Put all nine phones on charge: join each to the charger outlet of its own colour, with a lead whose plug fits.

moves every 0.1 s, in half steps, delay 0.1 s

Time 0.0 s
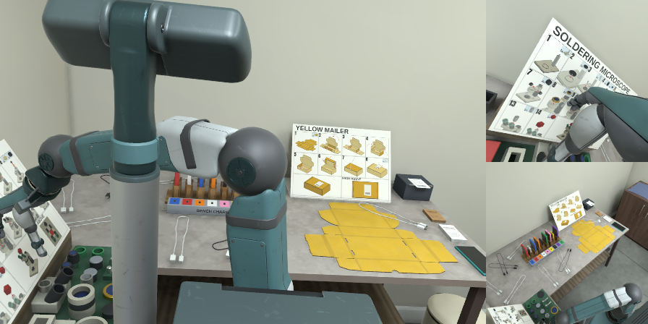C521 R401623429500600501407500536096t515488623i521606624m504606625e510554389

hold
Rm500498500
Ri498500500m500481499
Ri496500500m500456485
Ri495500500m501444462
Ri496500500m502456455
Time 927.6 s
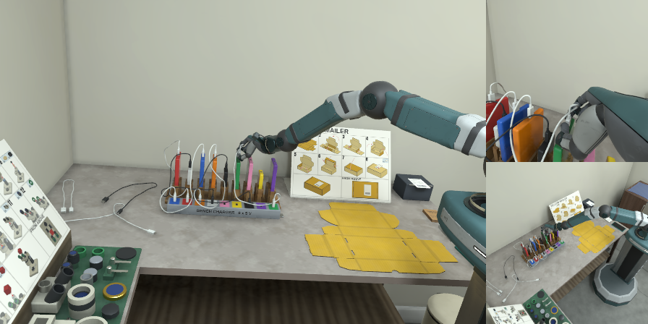C521 R509632602435575512491477597001t518536607i518559608m507545562e595552513

R499502498
hold
R499502498i501493497
Rt501508496i501492496
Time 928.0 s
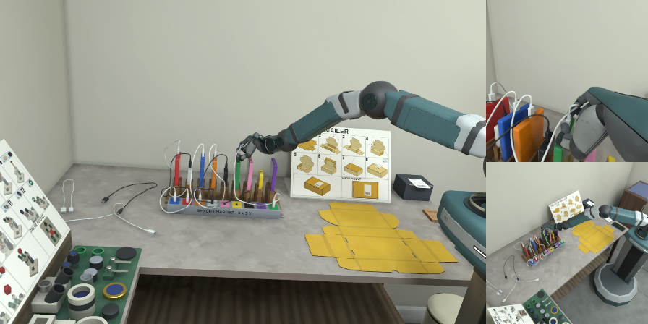C521 R509632602435575512491477597001t518536607i518559608m507545562e595551513

R499502498t502510495i502490495
Ri502489495
Rt502513493i503488494
R499502498
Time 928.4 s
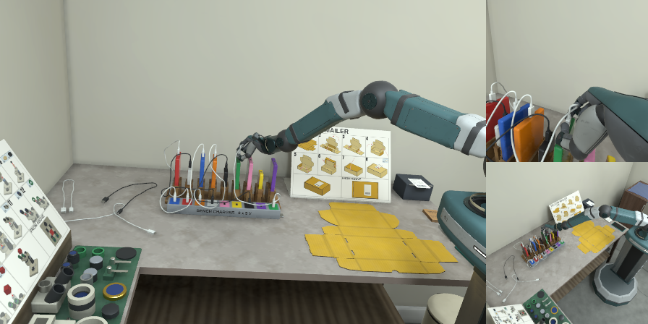C521 R509632602435575512491477597001t518536607i518559608m507545562e595551513

R499502496500500500500i502488493
Rt501512494i499488494
Rt501508496i498491495
Rt502507497i500493497
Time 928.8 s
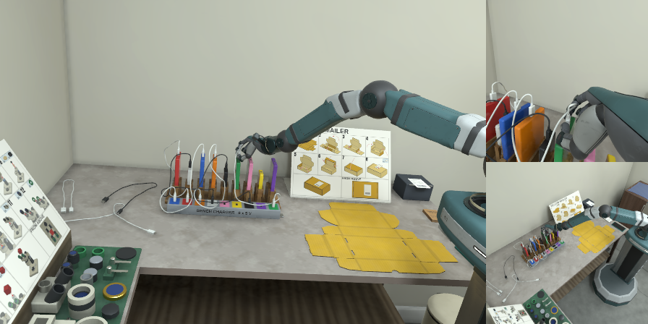C521 R509633602435575512491477597001t518536607i519559609m507545562e595551513

Rt502508496i502491496
Rt502510494i502490494
R501504498t501511494i502489494
R501502496t501512493i502488493
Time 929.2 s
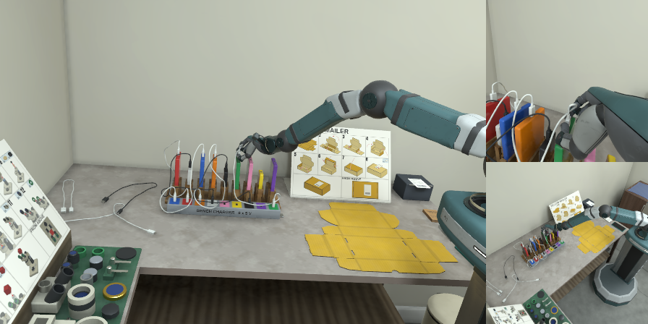C521 R509633602435575512491477597001t518536607i518559609m507545562e595551513

Rt501513493
hold
hold
R498504501492500494500
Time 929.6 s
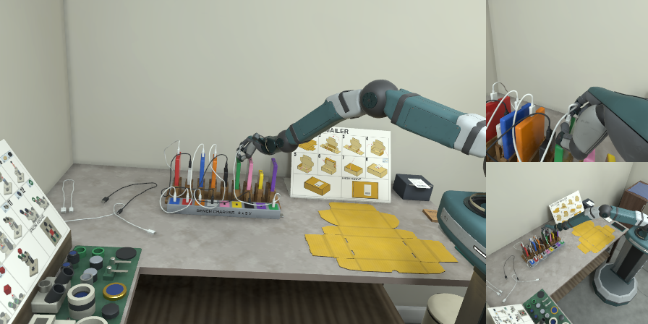C521 R510632601435575512491477597001t518536607i518559609m507545562e595551513

R497504503485502490500
R499504502488502493500
hold
hold
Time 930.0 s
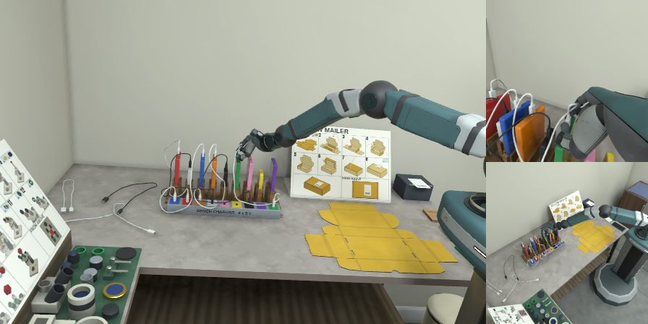C521 R509633601439579507491484598001t518536607i518559609m507545562e595551513

R499504502490502495500
R497504505483502491500
hold
hold
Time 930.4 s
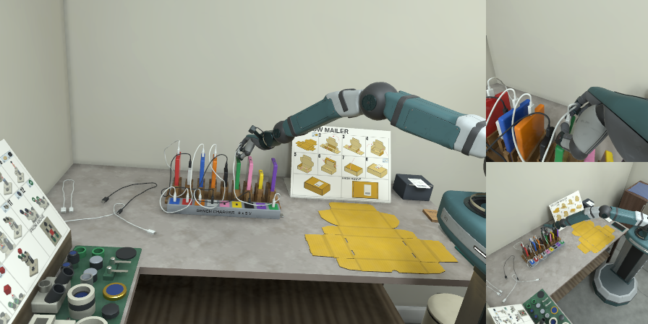C521 R509633602442581502492491599001t518536607i518559609m507545562e595553513

hold
R499504502493500496500
R497504505487502491500
hold
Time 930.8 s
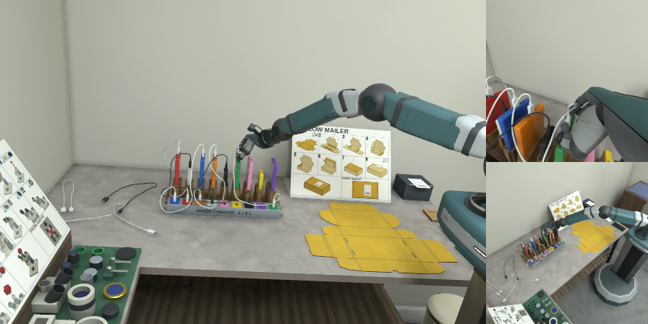C521 R509633602443582500492495600001t518536607i518559609m507545562e595554513

hold
R500504500
hold
hold
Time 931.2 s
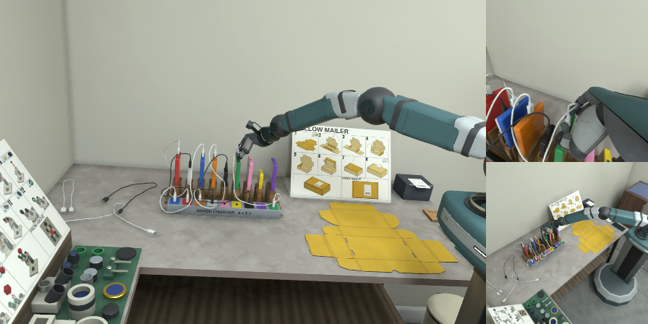C521 R509633602445584497492498600001t519536607i518559608m507545562e595555514

R502504499502498499500
R506504498506498500500
R506504498
R504504501
hold
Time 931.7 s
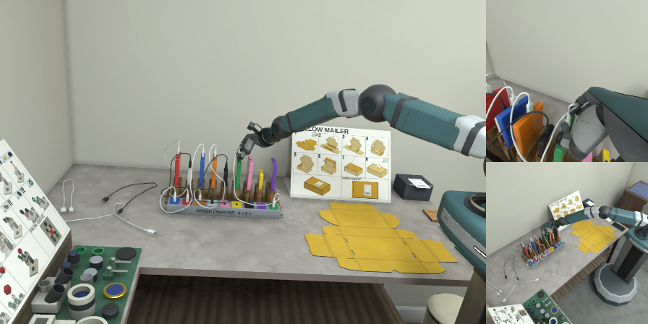C521 R510633602445584499491496600001t519536607i518559608m507545562e595554514

hold
R502504499
R504504499499500498500
R504504501501498496500
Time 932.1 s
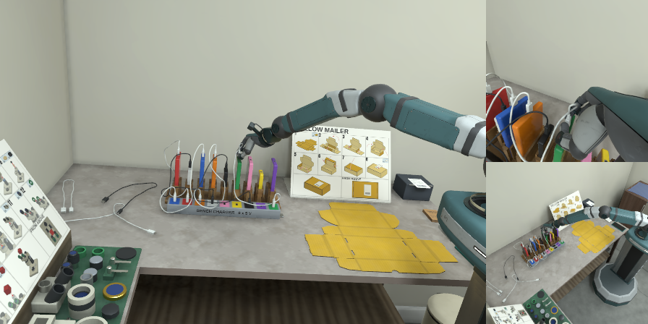C521 R510633602445584499491496600001t519536607i518559608m507545562e595553514

hold
hold
R502506499t500515492i503485491m500500501
Rt502522485i505479485
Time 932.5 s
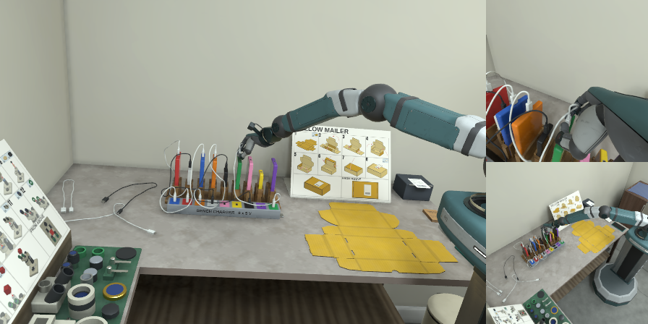C521 R511633602447585498490496599001t519536607i518559608m507545562e595553514

R500508500499498498500t502525483i505476483
R501508502501498496500i505476482
R502508499499500498500
R502510499499502502500
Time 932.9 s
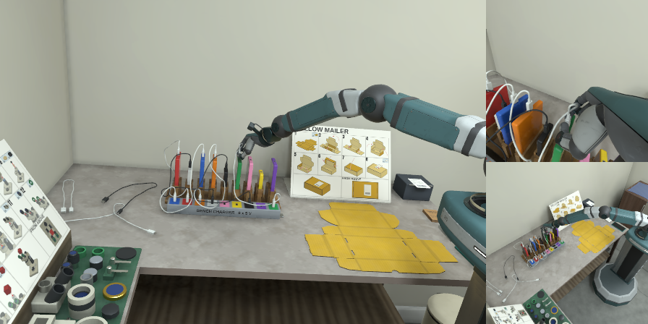C521 R511633602448585498489495599001t519536607i519559608m507545563e595554514

hold
hold
hold
R500514500499498496500t502527480i506474480
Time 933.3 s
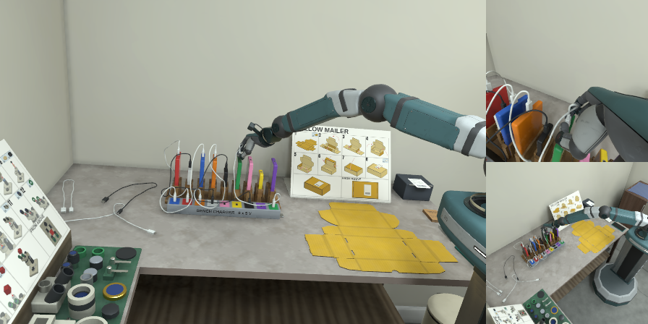C521 R511633602447585498490495599001t519536607i518559608m507545563e595554514

R500518500501496496500t503528479i507474479
R502520499499500498500
R502522499499502502500
R502526499
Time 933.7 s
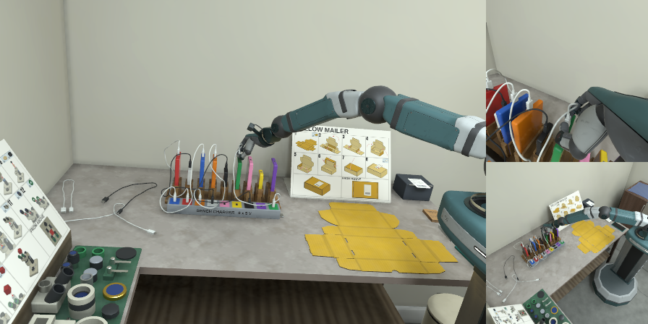C521 R510633602448585498489495599001t520536607i518559608m507545563e595555514

R501528498499498496500
R501524498499498496500t500523486
R503522495498502501500t499521488
Rt499519490i507472479
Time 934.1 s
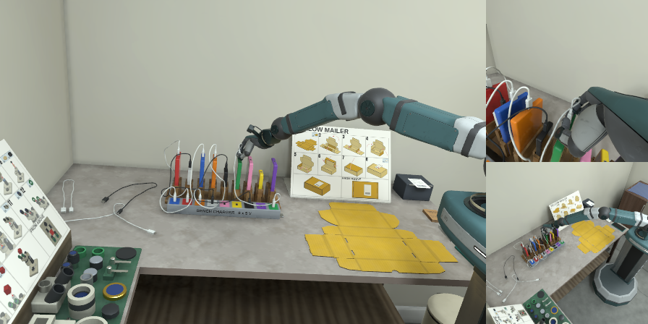C521 R510635603448585498488495599000t522542601i518560608m507545563e595556514

Rt500521488
hold
hold
R501518496502500501500
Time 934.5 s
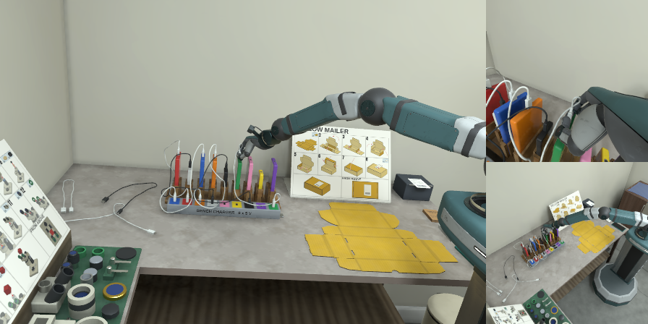C521 R511635602447585499489495599000t523543601i518561609m507545563e595556514

R502518491505500503500
R503518489506500505500
R503518489505500503500
hold
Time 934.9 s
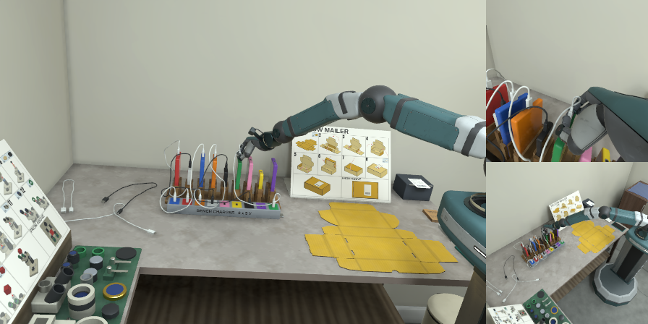C521 R511635602445583502489491599000t524545601i518562609m507545563e595554514

R502518491499498498500
hold
hold
R502514493t498516490i507470478m500500499
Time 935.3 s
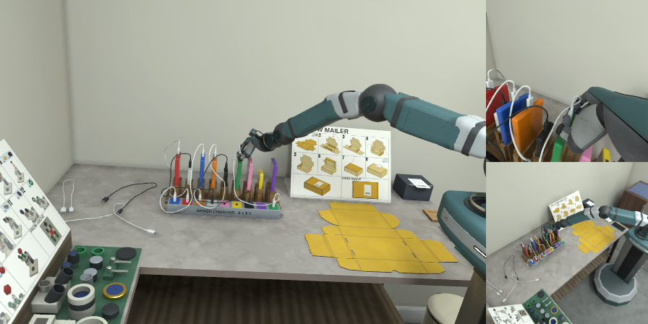C521 R511635602444583503488489599000t524546601i517563610m507545563e595553514

R501512496t497513493i506473482
R501508496t497509496i505476486m500500498
R501504498t496506499i504480489
R499504498t496502500i503484491
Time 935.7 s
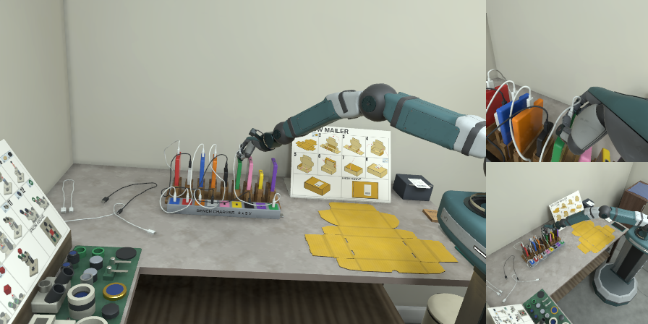C521 R511635602445583502488489599000t523545601i517563610m507545562e595553514

R500502500t496500501i503487493
Rt496500501i502488494m500500501
Rt496500501i502489494
Ri502490495
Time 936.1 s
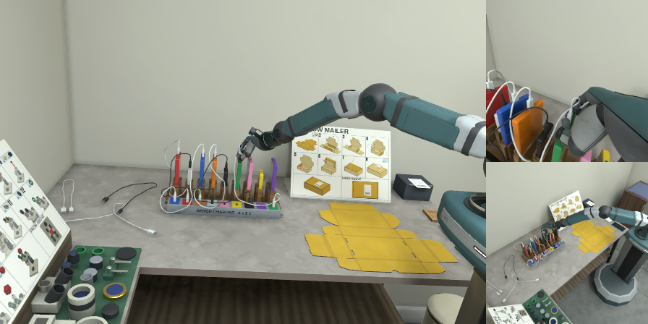C521 R510635602445583502488490599000t522541603i518562610m507545561e595553514

R501506498500500500500t497501501i502491496
hold
Ri501492496
Rt497502500m500500501
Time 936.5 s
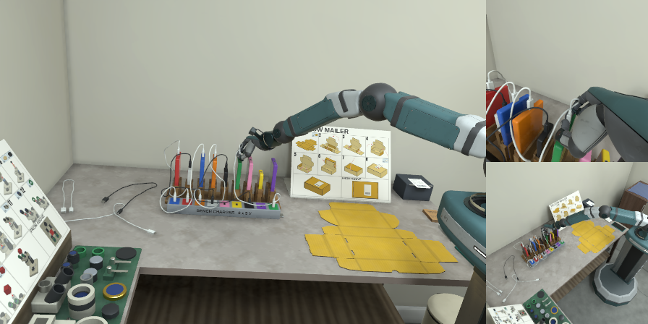C521 R511635602445583502488490599000t521539604i518561610m507545562e595553514

Rt498505498i502490495m500499502
R502506499501500502500t499513493i504483490m500499503
R502508499503500503500t501522486i506475482
R501508498503500503500t502525482i507472478m500500501
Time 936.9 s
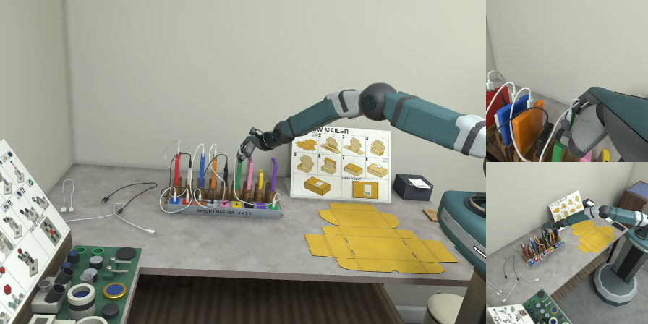C521 R511635602444583503489489599000t521540604i518560609m507544564e595553514

R501508498504500505500t501524483m500501499
R501508498504500505500t501522484
R501508498503500503500t501521486m500500498
R501508498503500503500m500500499
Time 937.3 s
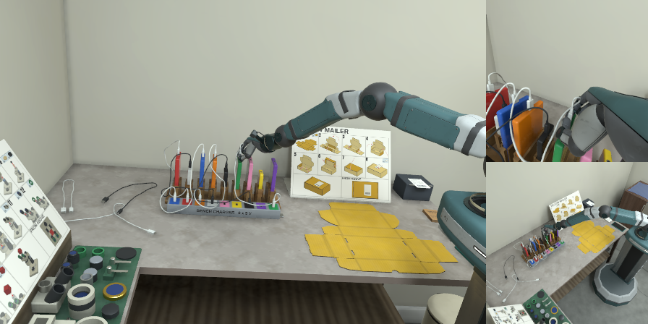C521 R510635602441581506489486598000t522542602i518561609m507545564e595552513

hold
R501508498501500502500
hold
R501508498500500500500
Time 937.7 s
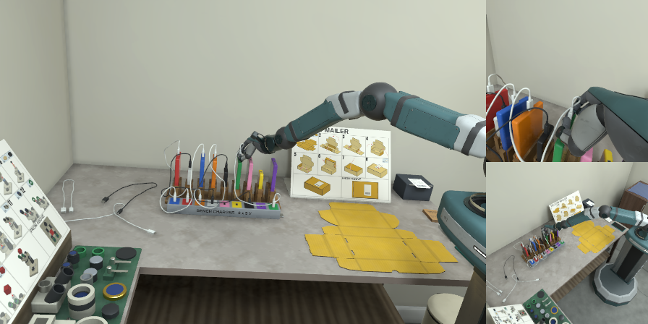C521 R511635602440580507490484598000t522543602i518561609m507545563e595552513

hold
hold
R501506498498500499500t499517490i506474481m500500499
R501506498497500497500t498514493i505477484m500501498
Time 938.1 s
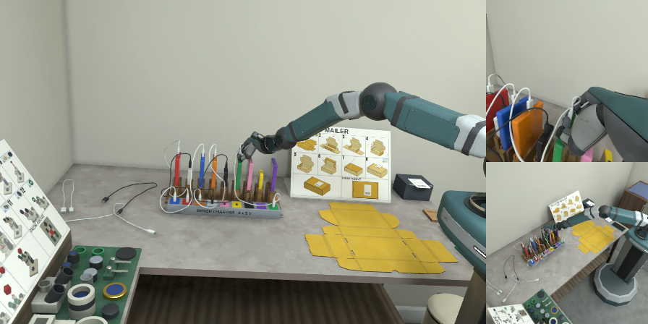C521 R511635602440580507490484598000t522543602i518561609m507545563e595552513

R502504499494500495500t498510495i505480487
R500502500492500494500t497507498i503483490m500501498
R500502500494500493500t497503500i503487493
R502502499t497501501i502490495
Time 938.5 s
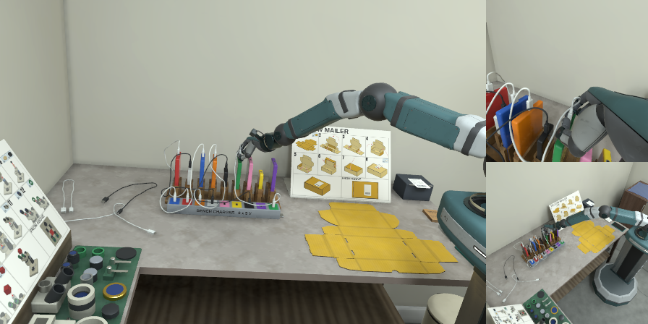C521 R511635602443582503490489599000t522541603i520561610m507546561e595553514

R501500502498500499500t498499502i498497499m500499501
R501500502i499498500
Rm500499502
Rt499500501m500500503
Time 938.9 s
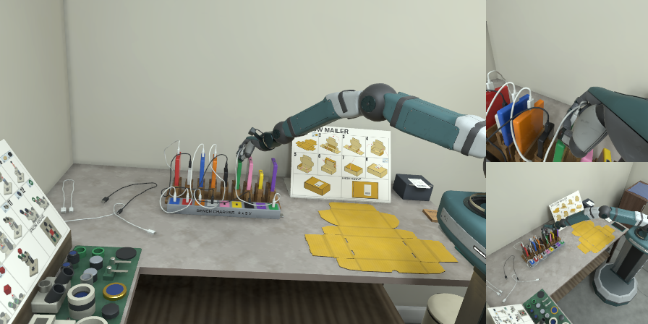C521 R510635602444583502489490599000t519542604i519554608m507545561e595553513

Rm500500503
Rt499500501m500499503
R504502501i500498499m500499503
R507502502
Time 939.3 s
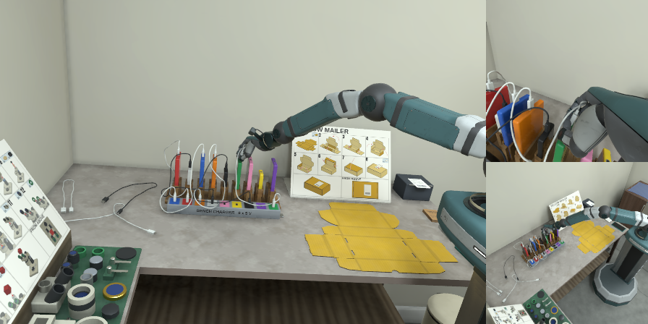C521 R510635602444583502489490599000t519542604i519554608m507544564e595553513

R509502502m500500503
R509502502
hold
hold
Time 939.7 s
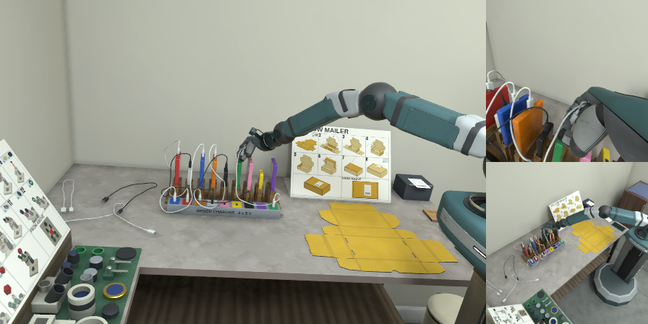C521 R511635602444583502489490599000t518542605i519555608m507543566e595552513

R509502503500502500500
R511502503
hold
hold
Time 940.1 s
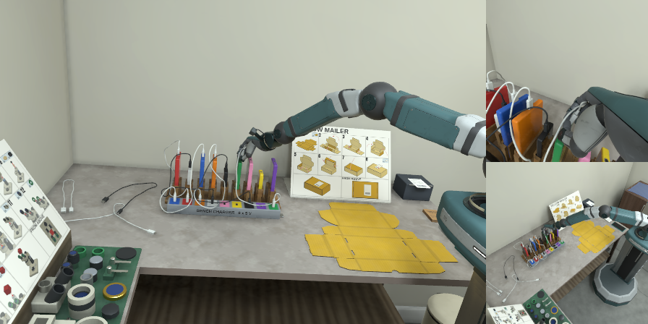C521 R511635602444583503489490599000t518542605i519555608m507544567e595552514

R505502503m499500501
R502502501500500500500
R498502501
R496502501
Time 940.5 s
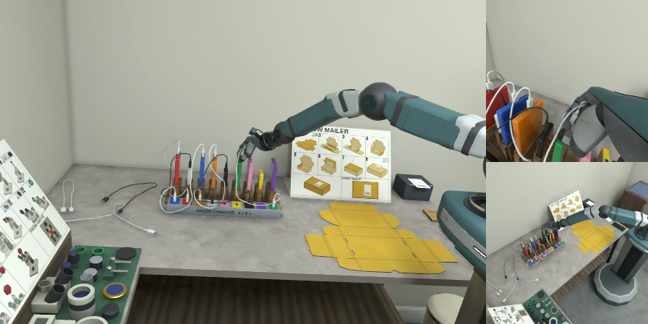C521 R511635602444583502489490599000t518542605i519555608m506543567e595552514

R498502501500500500500
hold
hold
R498502501
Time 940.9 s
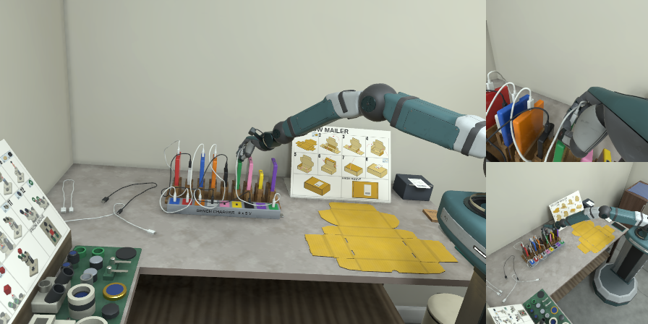C521 R510635602444583502489490599000t518542605i519555608m506543567e595553514

R496500499
R496500499
R498500501500500500500
hold
